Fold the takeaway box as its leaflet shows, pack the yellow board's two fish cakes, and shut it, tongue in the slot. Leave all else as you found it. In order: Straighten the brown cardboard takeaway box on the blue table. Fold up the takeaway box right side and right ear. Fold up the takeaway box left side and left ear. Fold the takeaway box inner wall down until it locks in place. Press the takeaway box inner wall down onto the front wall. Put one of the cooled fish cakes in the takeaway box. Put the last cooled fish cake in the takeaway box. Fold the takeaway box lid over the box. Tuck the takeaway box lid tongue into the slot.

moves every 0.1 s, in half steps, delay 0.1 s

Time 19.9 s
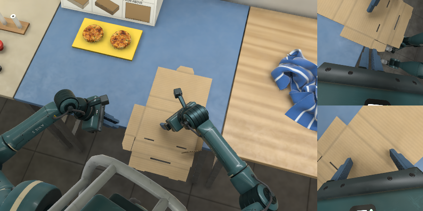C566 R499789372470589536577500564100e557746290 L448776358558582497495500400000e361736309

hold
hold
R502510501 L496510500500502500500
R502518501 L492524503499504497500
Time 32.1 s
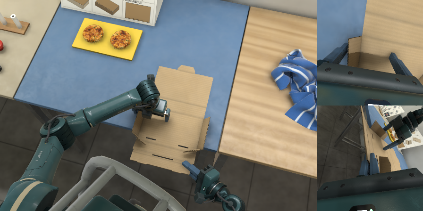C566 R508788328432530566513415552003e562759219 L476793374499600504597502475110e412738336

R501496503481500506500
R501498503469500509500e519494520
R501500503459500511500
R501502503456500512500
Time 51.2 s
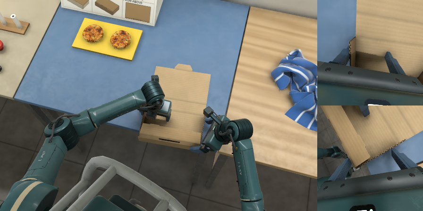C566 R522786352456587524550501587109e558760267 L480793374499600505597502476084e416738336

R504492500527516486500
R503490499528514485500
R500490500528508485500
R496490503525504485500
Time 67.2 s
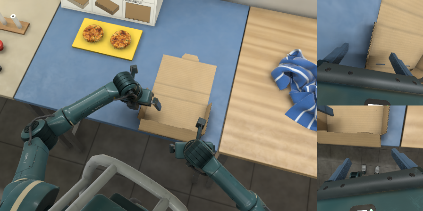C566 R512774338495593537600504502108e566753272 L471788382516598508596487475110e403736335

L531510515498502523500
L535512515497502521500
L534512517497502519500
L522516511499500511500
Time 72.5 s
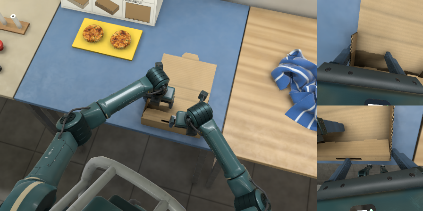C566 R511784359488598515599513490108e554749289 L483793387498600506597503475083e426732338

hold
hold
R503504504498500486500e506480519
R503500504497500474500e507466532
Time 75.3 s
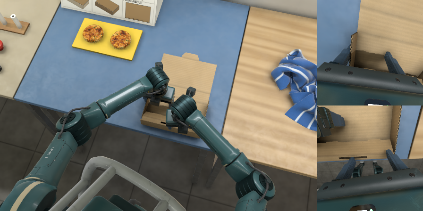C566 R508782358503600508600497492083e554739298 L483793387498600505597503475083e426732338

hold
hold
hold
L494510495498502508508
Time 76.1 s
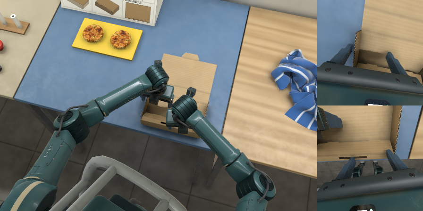C566 R508782358503600508600498492083e555739298 L480783387496600506596505472091e423729340

L475456506503530488500
L473474505506544483500
L474488498507554481467e428514492
L478494491506556478500
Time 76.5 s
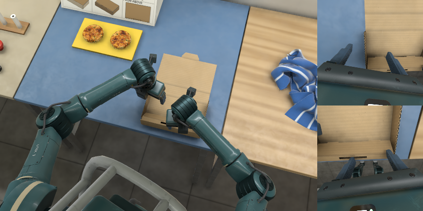C566 R508782358503600508600498492083e555739298 L474777386512599509580496440083e408729340

L480496486507556477500
L483496480509558478500
L489496477509558478500
L494498472506558478500
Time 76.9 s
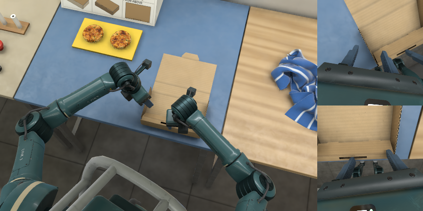C566 R508782358503600508600498492083e555739298 L471776382531595507550490414058e394732336

L497502470506558478500
L502502468509558478500
L505504467509558478500
L511506468509558478500
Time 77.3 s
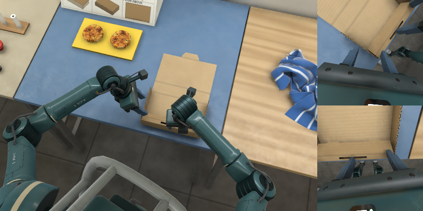C566 R508782358503600508600498492083e555739298 L472776374548587493501492400058e387733333

L514508471508556479500
L519512474504540487500
L521512479502520492500
L512508488
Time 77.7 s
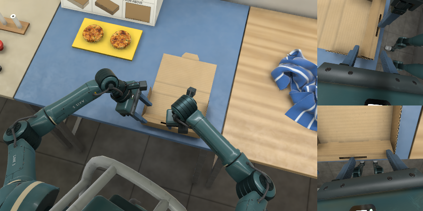C566 R508782358503600508600498492083e555739298 L475778368553583484476497403058e388736331

L504504497
hold
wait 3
L500504504500502500500
hold
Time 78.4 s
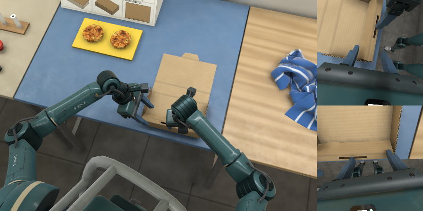C566 R508782358503600508600498492083e555739298 L476778368553583483475497403058e388736331

hold
hold
L509514500
L517526497500498500500
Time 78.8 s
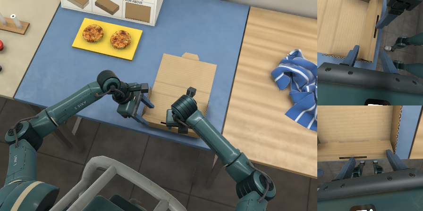C566 R508782358503600508600498492083e555739298 L477779368553583483475497403058e389736331

L523538494
L525542494500498500492
L517534497497500501500
L505524503496500500488
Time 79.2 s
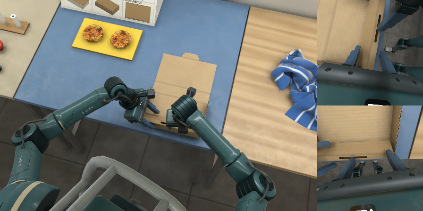C566 R508782358503600508600498492083e555739298 L481787367553583483476496403046e393740331

L501518503
L498516499500500500489
L497514496502500501500
L497512496504500500489
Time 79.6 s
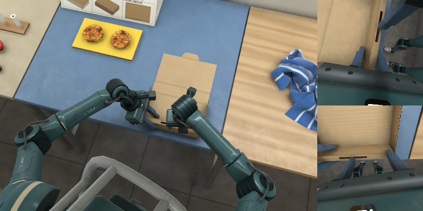C566 R508782358502600508600498492083e555739298 L481790366554583483476496403029e393741330

L496508494503500499500
R500524496 L496508494503500499500
hold
hold
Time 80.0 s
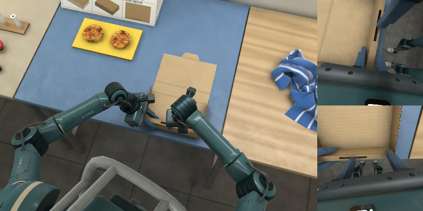C566 R508782358503600508600498492083e555739298 L481790365555583486476500403023e391741329

L497510496496500503490
L497510496496500503490
L498508499497500501491
L499508502497500501491
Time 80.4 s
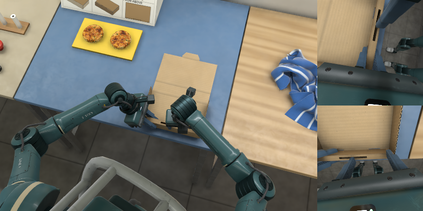C566 R508782358503600508600498492083e554739298 L481790365554583486476499403017e391741329

L499508502497500501492
R502524496
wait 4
R502526496495498502500 L499510502
R502526496491498505500 L499514502
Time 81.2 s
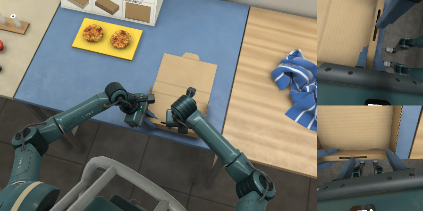C566 R508782358502600508600498492083e555739298 L481790365554583485476498403017e391741329

R502528496488498507500 L499516502
R501530498489498508500 L499518502
R501532498491500509500 L499520502
R502532496490498511500 L499522502502500501515
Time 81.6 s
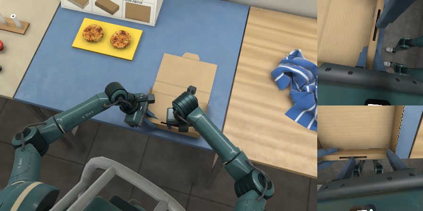C566 R508782358500600502600500493083e553738299 L481790365554583485476498403017e392741329

L499522502502500501504
R502532496496500509500
hold
hold
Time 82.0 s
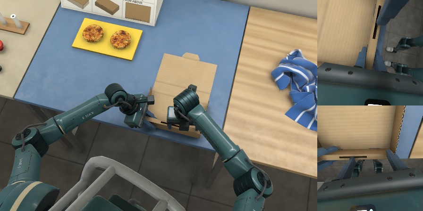C566 R508782358499600500600501494083e553738300 L480792365554583486476499403021e391742329

L502502501
L502498501
L504492502
L504490502
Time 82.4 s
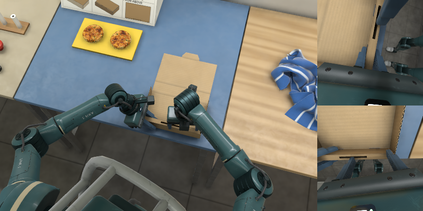C566 R508782358499600499600501494083e553738300 L480791365554583485476499403021e391741329

L501494503
hold
L501500503
hold
hold
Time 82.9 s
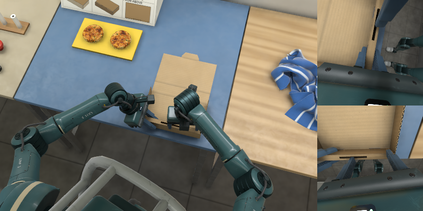C566 R508782358499600500600501494083e553738300 L481790365554583485476499403021e391741329

hold
R501514494
R503496495498498508460
R504484500506492505460
R506472505516486503460
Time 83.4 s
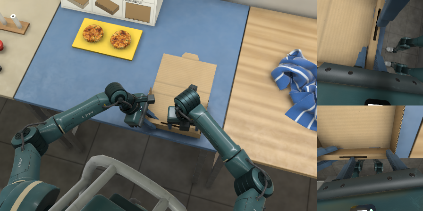C566 R508781358498600499600502495073e555738299 L481790365554583485476499403021e391741329

R513470509520482501460
R518474513520482501460
R525476517521482499460
R531476519521484499460
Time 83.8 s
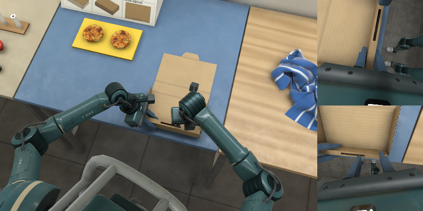C566 R511775360497599514600502508037e562736296 L481790365554583485476499403021e391741329

R527484518514488498467
R519490511509490500500
R508496506
R504500502
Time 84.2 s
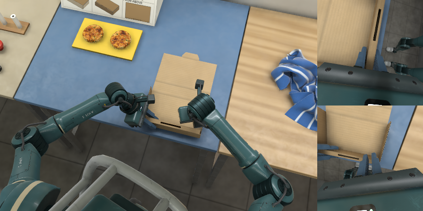C566 R517771364496597524598500518001e566734294 L481790365554583485476499403021e391741329

hold
hold
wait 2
R497500496 L501500498
hold
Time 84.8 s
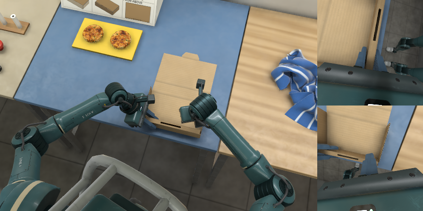C566 R516771363495597524598500518000e566734294 L481790365554583485476499403021e391741329

hold
L498500499
hold
hold
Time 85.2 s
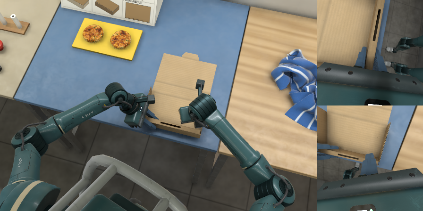C566 R516771363496597523598500518000e566734294 L481790365554583485476499403021e391741329

hold
R478506500503492499500
R456514499506480501500 L500500500500500500479
R445520498507472504500
R449526500509468504500
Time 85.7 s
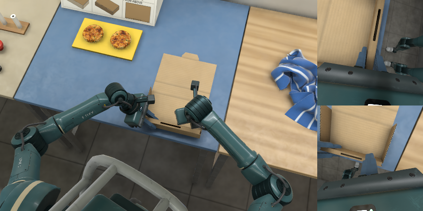C566 R510773363493596526596500528000e563736295 L481790365554583485476499403018e391741329

R460530500509466504500
R476534499509468504500 L500502500
R488530501507482504500 L500506500
R497524501 L500512500
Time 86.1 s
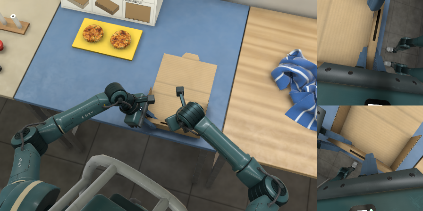C566 R503780363483594529587500549000e563739293 L481790365554583486476499403017e391741329

R500522500 L500518500
R500526500498500499500 L500522500
hold
R500524500 L500522500497500501514
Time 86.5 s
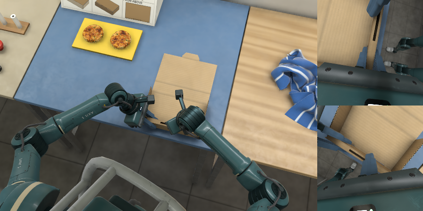C566 R502782363483594531587500550000e563739293 L481790365554583486476499403017e391741329

R500528500 L500518500497500501504
R499532497 L503506499
R500534496 L503494499
R500538496 L502488501501500498500
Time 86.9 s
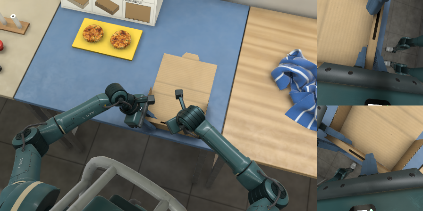C566 R502782364482593531586500550000e563739293 L480792365554583485476498403022e392741329

L502490501
hold
hold
hold
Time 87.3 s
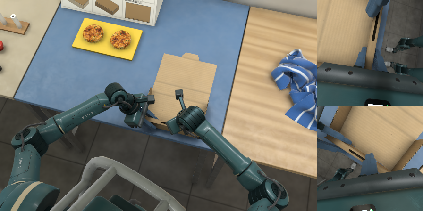C566 R502782364482593531586500550000e563739293 L481790364554583485476498403022e391741329

R500514496
R504488497496502498500
R521464508500514500500
R540446518505526503500
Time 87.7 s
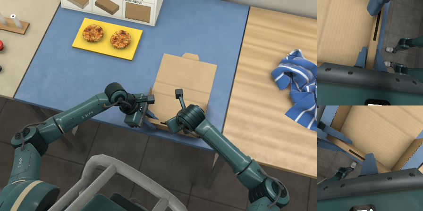C566 R504779364484594531588500547000e564738293 L481790365554583485476498403021e391741329

R547454518504524502500
R543474517502516501500
R525488512502508501500
hold
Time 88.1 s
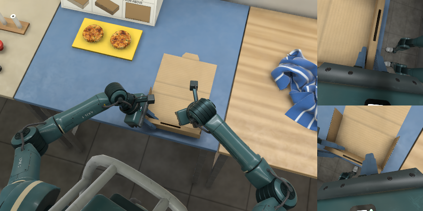C566 R513772368487593535594500535000e568735292 L481790365554583485476498403021e391741329

hold
hold
R516500499505498503500 L500500500500500500479
R537498502511494505500 L499500497
R562498510519490511500 L497500487505500498500
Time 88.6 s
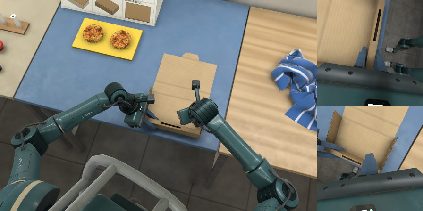C566 R517771368485591539593500536000e571735289 L481790364554583485476498403017e391741329

R578502523528486516500 L494500477513500497500
R581514540533482519500 L492498462520500496500
R571524555533482519500 L488498452522500495500
R558534568531484518500 L485500448525500494500e450510457
